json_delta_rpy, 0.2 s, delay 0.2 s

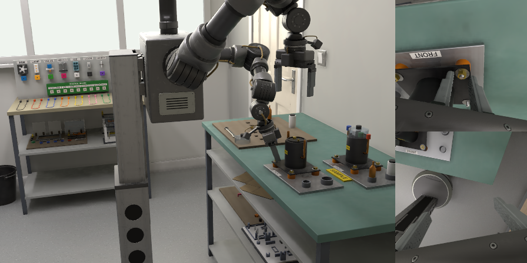R 389 -301 392, 0 0 -100, 50 -87 0, 110. L 466 44 50, 33 -9 -94, 25 97 0, 26. Base. Camera -136 -1605 666, 16 95 -28, 98 -18 -3

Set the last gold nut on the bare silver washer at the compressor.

{"left": {"position": {"x": 0.1, "y": 0.7, "z": 43.8}}}
